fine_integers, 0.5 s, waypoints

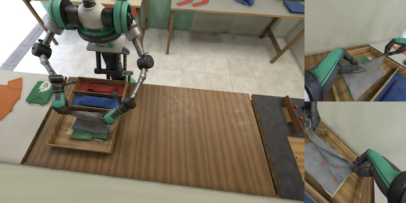R 589 -102 139, 30 9 -95, 91 25 32, 0, tips 16 44 124, 23 52 126, 6 47 126, -13 47 122, -28 49 109. L 599 124 138, -9 -77 -64, -95 26 -18, 0, tips 13 -44 125, 21 -53 126, 9 -53 128, -12 -47 122, -27 -49 110. Base. Camera 890 482 962, -48 -5 -88, -11 99 1
58936,-10206,13936,17707,23304,3846,0,1632,4357,12428,2314,5233,12617,558,4730,12557,-1283,4728,12153,-2753,4873,10919,59893,12352,13840,13832,-19893,8539,0,1307,-4355,12520,2139,-5310,12646,873,-5261,12769,-1211,-4683,12191,-2707,-4949,10964,0,0,0

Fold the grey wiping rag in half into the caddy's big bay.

61399,-10239,18016,17982,23106,3706,0,1927,7499,10776,1883,3273,11703,487,3778,12024,-1283,4722,12153,-2701,4928,10913,61831,12355,17379,14781,-18287,9392,0,1907,-8021,10725,1908,-3164,11609,470,-3788,11970,-1210,-4730,12191,-2707,-4944,10965,0,12,0
